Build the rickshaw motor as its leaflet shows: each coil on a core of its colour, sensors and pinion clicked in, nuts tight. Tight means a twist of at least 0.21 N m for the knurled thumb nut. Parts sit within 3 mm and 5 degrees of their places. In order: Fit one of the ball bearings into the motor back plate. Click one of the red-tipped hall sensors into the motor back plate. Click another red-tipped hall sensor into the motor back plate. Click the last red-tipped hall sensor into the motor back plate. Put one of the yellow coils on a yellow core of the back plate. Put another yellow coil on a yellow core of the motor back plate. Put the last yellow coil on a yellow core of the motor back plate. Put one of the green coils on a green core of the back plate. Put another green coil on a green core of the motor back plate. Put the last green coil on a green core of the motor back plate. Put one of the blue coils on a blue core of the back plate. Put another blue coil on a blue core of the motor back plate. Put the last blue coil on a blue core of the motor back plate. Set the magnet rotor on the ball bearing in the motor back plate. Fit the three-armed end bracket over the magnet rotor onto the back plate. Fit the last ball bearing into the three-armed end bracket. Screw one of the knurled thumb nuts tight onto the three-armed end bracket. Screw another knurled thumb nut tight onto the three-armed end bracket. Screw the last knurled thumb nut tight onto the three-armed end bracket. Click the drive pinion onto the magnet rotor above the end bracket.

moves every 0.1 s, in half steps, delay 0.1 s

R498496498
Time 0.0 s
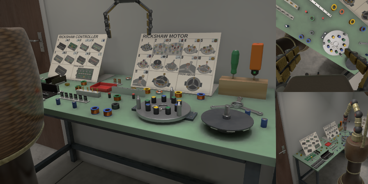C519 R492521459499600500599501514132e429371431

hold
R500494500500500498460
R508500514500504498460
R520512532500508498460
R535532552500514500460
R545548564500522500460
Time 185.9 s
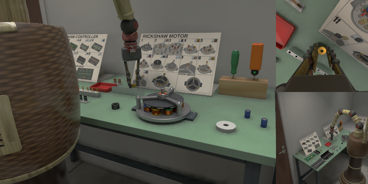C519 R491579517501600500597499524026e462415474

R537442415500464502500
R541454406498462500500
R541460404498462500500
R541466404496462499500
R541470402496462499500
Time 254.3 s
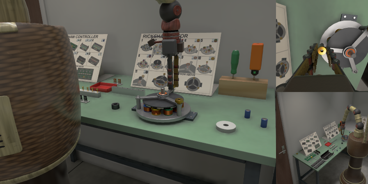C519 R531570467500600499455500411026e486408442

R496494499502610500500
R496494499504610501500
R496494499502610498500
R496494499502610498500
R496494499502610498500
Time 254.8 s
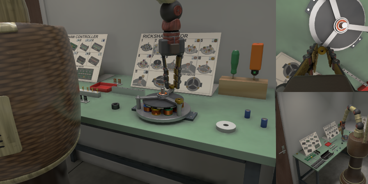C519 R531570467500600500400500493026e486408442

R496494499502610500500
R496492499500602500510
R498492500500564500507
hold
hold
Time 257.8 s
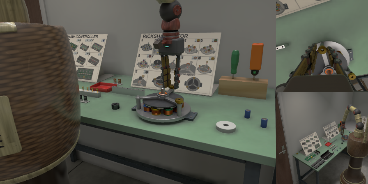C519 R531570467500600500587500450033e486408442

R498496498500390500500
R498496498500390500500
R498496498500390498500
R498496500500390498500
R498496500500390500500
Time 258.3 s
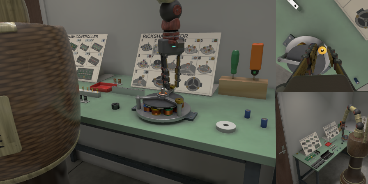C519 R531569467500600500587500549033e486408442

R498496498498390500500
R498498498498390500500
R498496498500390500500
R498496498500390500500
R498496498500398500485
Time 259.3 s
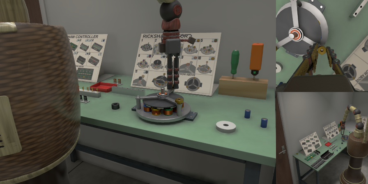C519 R531569467500600500509500600026e486408442

R498496498500612500500
R498496498500610500500
R498496498502610500500
R496496497502610500500
R496496497500610500500
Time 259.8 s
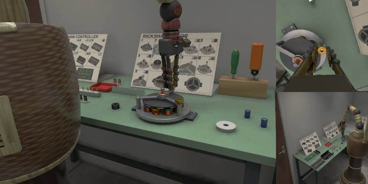C519 R531569468500600500590500543026e486408442

R496496497500610500500
R496496497502610500500
R496496497502610500500
R496496497500610500500
R496496497500610500500
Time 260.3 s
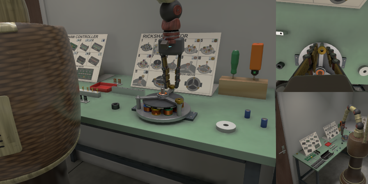C519 R531570468500600500588500453026e486408442

R494496497502610500500
R494496497502610500500
R494496497502610500500
R494496499502610502500
R494496499502610502500
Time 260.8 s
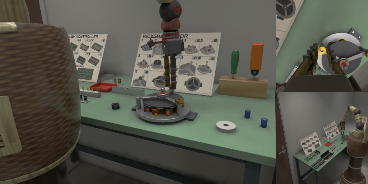C519 R531570467500600500494500400026e486408442

R496496499502610500500
R496496499502610500500
R496496499502610500500
R496496499502612500500
R496496497502612500500
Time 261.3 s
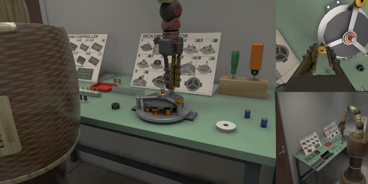C519 R531570468500600500412500453027e486408442

R498496498500612500500
R496496499500610500500
R496496497500612500500
R498496498502612500500
R496498499502604500510
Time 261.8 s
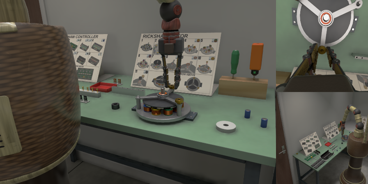C519 R531569467500600500410500543026e486408442

R496498497500564500506
hold
hold
hold
hold
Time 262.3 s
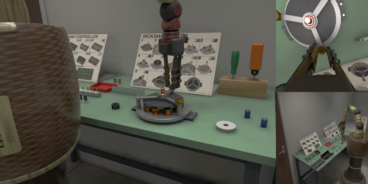C519 R531570467500600500433500574033e486408442

hold
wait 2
R498496498500454500500
R498496498500408500500
R498496500500392500500
R498496500500390500500
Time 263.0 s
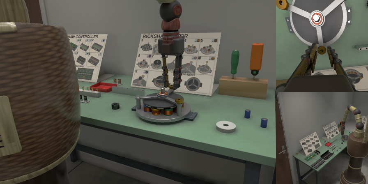C519 R531570467500600500412500547033e486408442

R498496498500390500500
R498496498500390500500
R498496498500390500500
R498496498500390500500
R498496498500390500500
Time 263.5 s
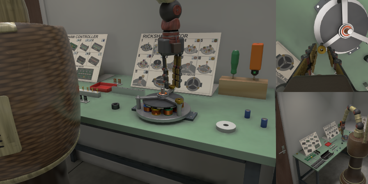C519 R531570468500600500420500440033e486408442

R498496498500390500500
R498496498500390500500
R498496498500398500481
R498496498500440500500
R498496498500490500500
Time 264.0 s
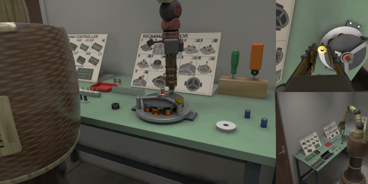C519 R531569468500600500498500400033e486408442

R498496498500542500500
R498496498500580500500
R498494500500596500500
R496494499500598500500
R498494498502598500500
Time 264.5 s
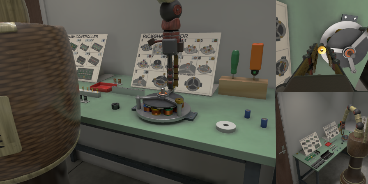C519 R531569468500600500451500413027e486408442

R498492498502600500500
R498492500500600500500
R496494497500592500500
R498494500500558500500
R498494498500522500500
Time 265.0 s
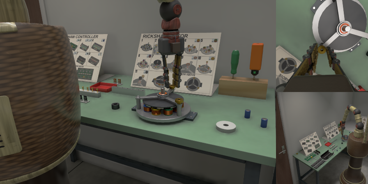C519 R531569467500600500402500481026e486408442

hold
hold
R496496497500502500510
R496496497500502500507
hold
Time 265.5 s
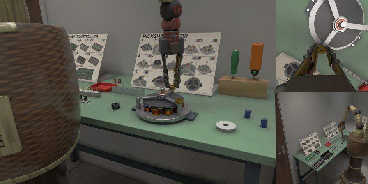C519 R531569468500600500401500485026e486408442

hold
hold
hold
hold
hold
R498484498
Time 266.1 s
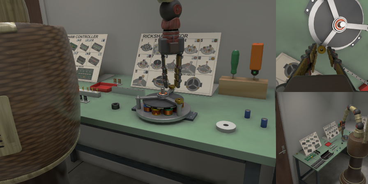C519 R531569467500600499401500485033e486408442

R498472498
R498458498
R496456497
R498468498
R498486498
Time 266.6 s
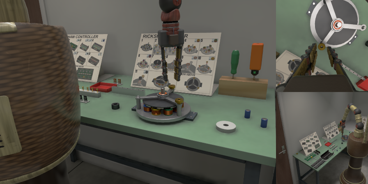C519 R531561468500600500401500485033e483402441

hold
hold
hold
hold
B502503500
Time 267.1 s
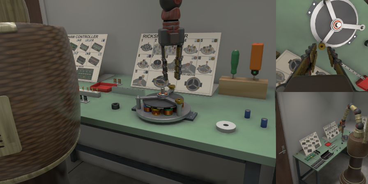C519 R531560467500600499401500485033e482401440

B506508500
B511515500
B515521500
B520527500
B524533500
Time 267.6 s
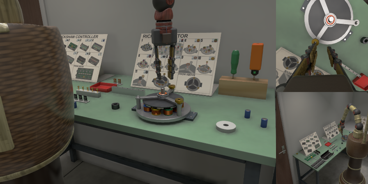C519 R523560472500600500401499485033e476401444

B527538501
B531542501
B534546500
B536550500
B539553501
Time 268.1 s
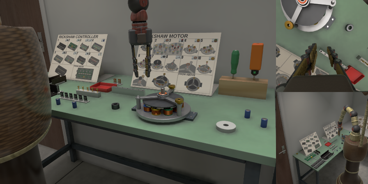C519 R498560485500600499401499485033e453401457

B541556501
B542557500
B542558500
B542558501
B542558501
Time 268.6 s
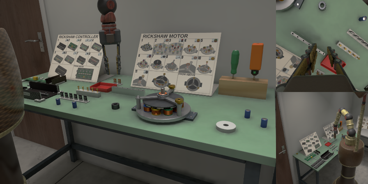C519 R461560505500600499401500485033e413401478

R500496498 B541557500
B540555500
B539553501
B536550501
B533546500
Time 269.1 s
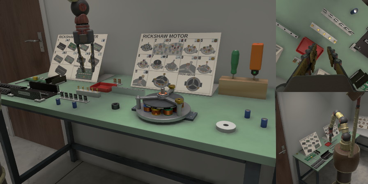C519 R429560522500600499401500485033e381401495

B530541500
B527536500
B523531501
B519526501
B515521500
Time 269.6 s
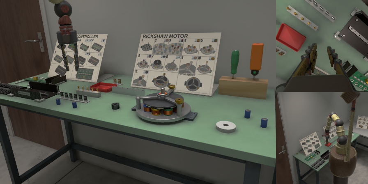C519 R410560533500600499401500485033e364401504

B510514500
B505508500
hold
hold
hold
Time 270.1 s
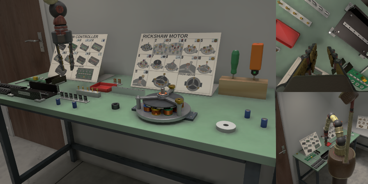C519 R404560535500600500401500485033e356401508

hold
hold
R486494508500500498522
R478490520
R459486541500492500500
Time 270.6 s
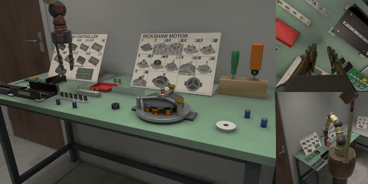C519 R403560537500600500401500485033e355401509

R444482558500482500500
R431480570500478500500
R427478573502478500500
R427478573502478500500
R427480573502478502500
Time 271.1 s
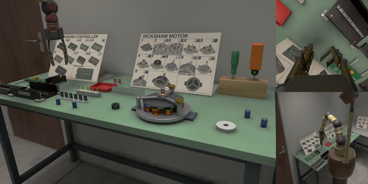C519 R387556555501600500405501468055e345397518

R426480575502478502500
R426482575502476502500
R425484573500476500500
R425486573500478500500
R424486575502478502500
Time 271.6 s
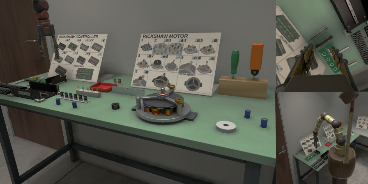C519 R365552578501600499415501447055e330394531

R424486575502478502500
R425486573502478502500
R427488573502476502500
R430490578502476500500
R435492583502478500500
